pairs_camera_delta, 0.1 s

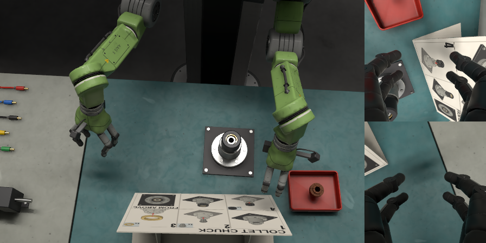R -249 62 1223, -9 65 76, -91 -37 21, 60, tips 19 -38 146, 18 38 147, -18 38 146, -18 -38 147. L 253 153 1170, -1 66 75, -32 71 -63, 75, tips 19 45 146, 18 -45 147, -18 -46 146, -18 45 147. Base. Camera 2175, -3 -37 -93

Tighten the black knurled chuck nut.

done
